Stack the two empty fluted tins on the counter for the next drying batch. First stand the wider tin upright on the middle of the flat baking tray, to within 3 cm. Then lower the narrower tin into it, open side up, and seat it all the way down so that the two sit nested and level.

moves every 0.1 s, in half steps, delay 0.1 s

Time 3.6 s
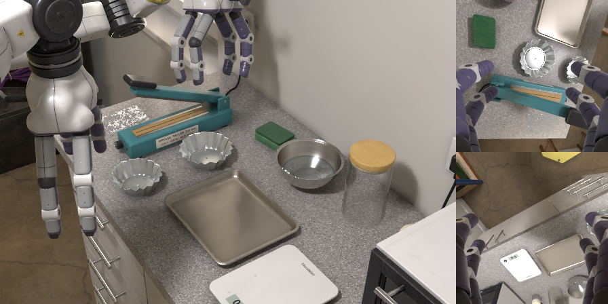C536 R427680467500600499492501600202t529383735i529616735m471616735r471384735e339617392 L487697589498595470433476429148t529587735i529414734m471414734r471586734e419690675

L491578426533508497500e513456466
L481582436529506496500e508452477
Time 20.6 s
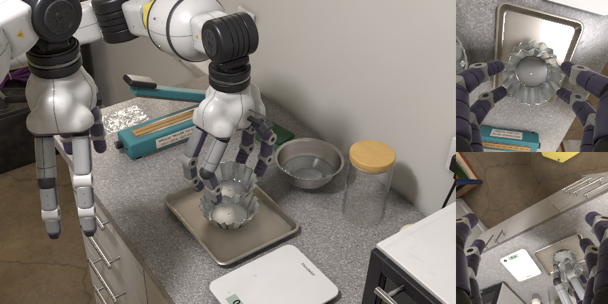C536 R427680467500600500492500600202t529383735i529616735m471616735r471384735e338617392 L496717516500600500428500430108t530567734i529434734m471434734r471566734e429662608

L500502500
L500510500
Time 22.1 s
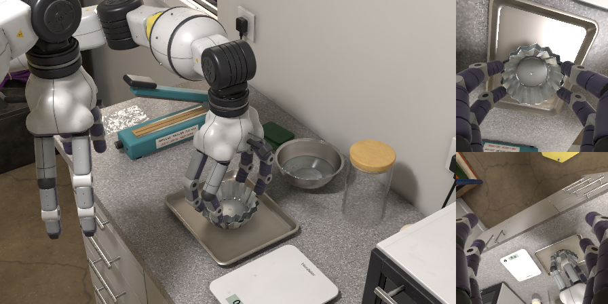C536 R427680467500600500492500600202t529383735i529616735m471616735r471384735e338617392 L496731516500600500430500429110t530568734i529432735m471433734r471567734e431668612

Lt500510500i500490500m500490500r500510500
Lt500507500i500492500r500509500
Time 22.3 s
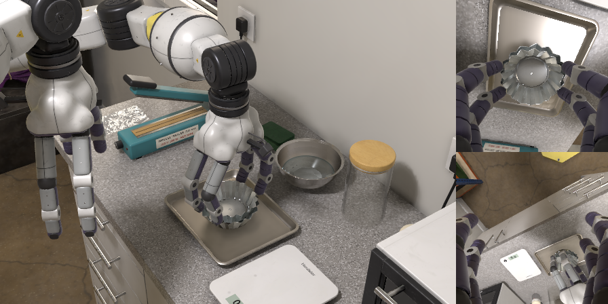C536 R427680467500600500492500600202t529383735i529616735m471616735r471384735e338617392 L496731516500600500430500429116t530571734i529430735m471430735r471570734e430668612

Li500495500m500495500r500505500
L500498500i500499500r500501500
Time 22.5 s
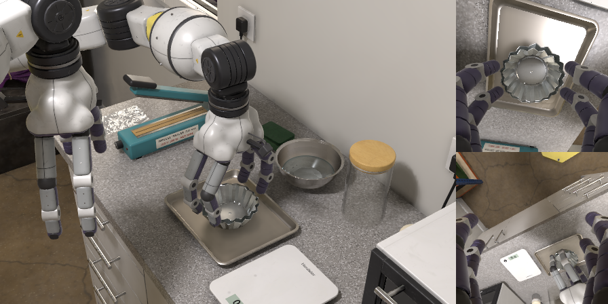C536 R427680467500600500492500600202t529383735i529616735m471616735r471384735e338617392 L496731516500600500430500429128t530577734i529424735m471424735r471577734e430668612

L500488500
L500472500
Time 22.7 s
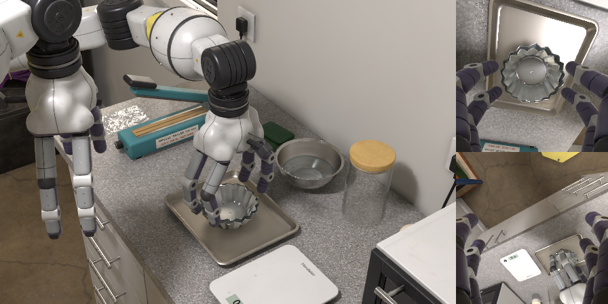C536 R427680467500600500492500600202t529383735i529616735m471616735r471384735e338617392 L496731516500600500430500429128t530577734i529423735m471423735r471577734e430668612

L498444500
L496418501
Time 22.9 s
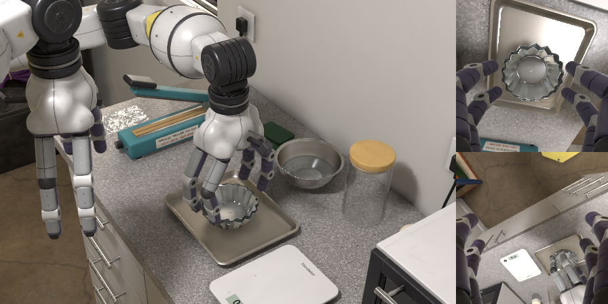C536 R427680467500600500492500600202t529383735i529616735m471616735r471384735e338617392 L496727516500600500430500429128t530577734i529423735m471423735r471577734e430665611

L490402500
L484402500
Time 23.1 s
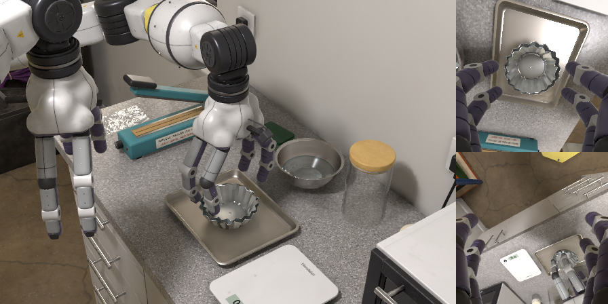C536 R427680467500600500492500600202t529383735i529616735m471616735r471384735e339617392 L496718516500600499430500429128t530577734i529423735m471423735r471577734e429660610

L480416499
L477434503e487454494
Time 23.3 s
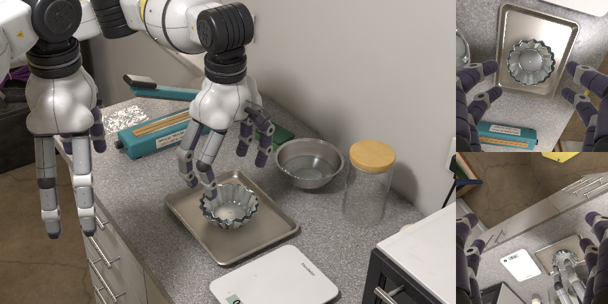C536 R427680467500600500492500600202t529383735i529616735m471616735r471384735e339617392 L494707516500600499430500429128t530577734i529423735m471423735r471577734e427656609

L479456503e486456500
L486474502e488464502
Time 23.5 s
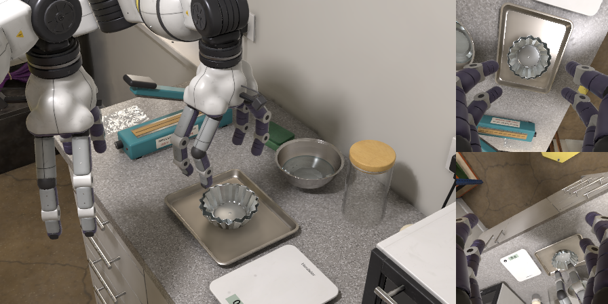C536 R427680467500600500492500600202t529383735i529616735m471616735r471384735e339617392 L492701517501600500430500429128t530577734i529423735m471423735r471577734e426651609

L494490501
hold
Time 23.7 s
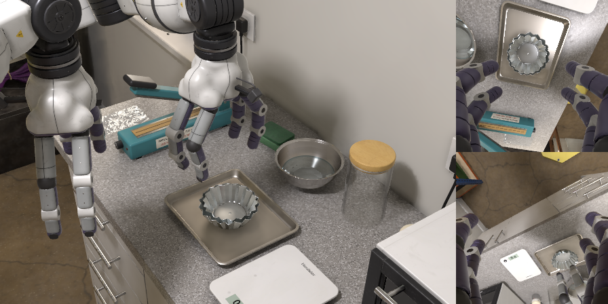C536 R427680467500600500492500600202t529383735i529616735m471616735r471384735e338617392 L490699517501600500430501429128t530577734i529423735m471423735r471577734e425648609

hold
hold
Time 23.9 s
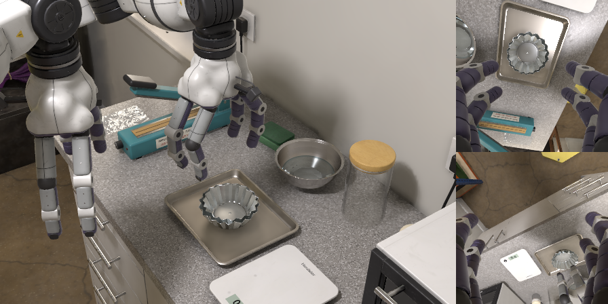C536 R427680467500600500492500600202t529383735i529616735m471616735r471384735e338617392 L490699517500600500430500429128t530577734i529423735m471423735r471577734e425648609

hold
hold
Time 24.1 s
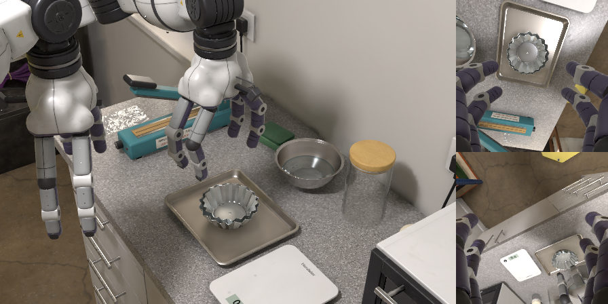C536 R427680467500600500492500600202t529383735i529616735m471616735r471384735e338617392 L490699517500600500430500429128t530577734i529423735m471423735r471577734e425648609

hold
hold
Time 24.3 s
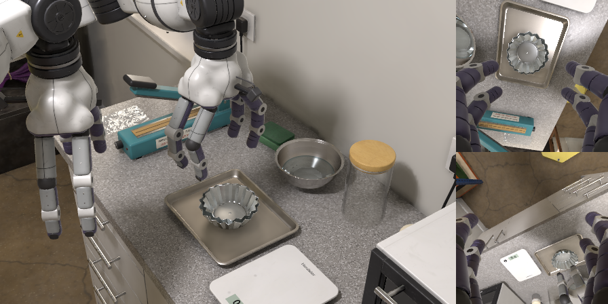C536 R427680467500600500492500600202t529383735i529616735m471616735r471384735e338617392 L490699517500600500430500429128t530577734i529423735m471423735r471577734e425648609

hold
hold
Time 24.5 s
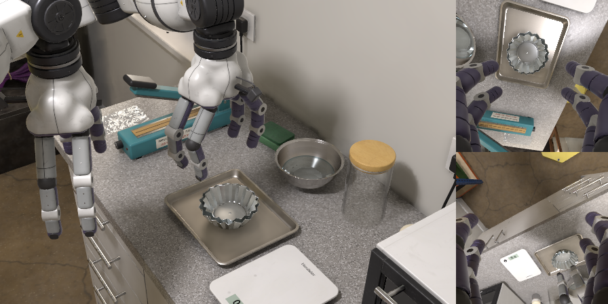C536 R427680467500600500492500600202t529383735i529616735m471616735r471384735e338617392 L490699517500600500430500429128t530577734i529423735m471423735r471577734e425648609

hold
hold
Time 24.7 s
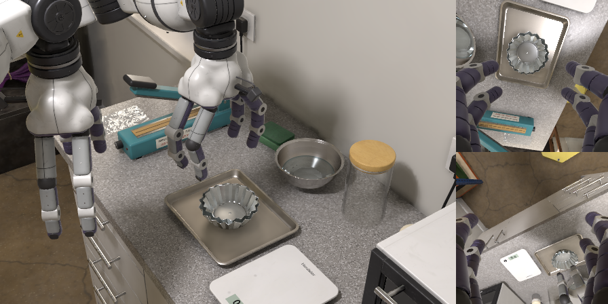C536 R427680467500600500492500600202t529383735i529616735m471616735r471384735e338617392 L490699517500600500430500429128t530577734i529423735m471423735r471577734e425648609

done
